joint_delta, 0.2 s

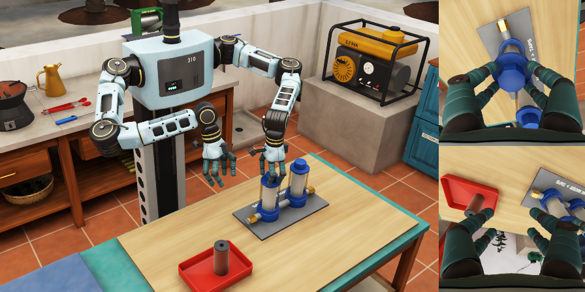R joints 64 35 -67 110 -121 92 137, 492 -84 252, 28 10 -95, -34 94 0, 53, tips 19 -35 131, 19 34 131, -19 34 131, -19 -34 131. L joints 83 27 -93 81 -96 83 -145, 525 103 199, 0 0 -100, -94 34 0, 42, tips 21 29 130, 19 -29 131, -19 -28 131, -19 28 131. Torso joints 806. Base. Camera 1387 -754 1065, -69 50 -53, 58 81 1

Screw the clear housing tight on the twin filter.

R500500500499500500500500t500500500i500500500m500500500r500500500 L506502504502505507499543t498520501i500480500m500478500r500521500 B500500500
